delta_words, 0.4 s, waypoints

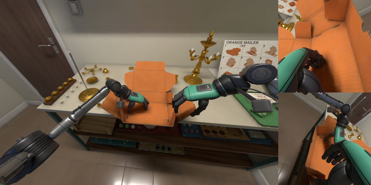R 177 317 241, -9 100 2, -95 -10 30, 46, tips 15 16 124, 21 78 125, 4 77 125, -12 78 122, -27 81 109. L -13 451 359, 1 100 1, -97 1 -25, 75, tips 15 -1 124, 20 -91 126, 4 -90 125, -12 -92 122, -28 -94 107. Base. Head 7 33. Camera 1288, -1 66 75, 100 2 0

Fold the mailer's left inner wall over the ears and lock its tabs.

R left 37 down 1 away 92 tipaway 4 ccw 8 tipright 6 open 1t500500500i500500500m500500500r500500500l500501500 L left 1 down 7 tipaway 0 close 1t500498501i500500500m500500500r500501500l500500501 B500500500
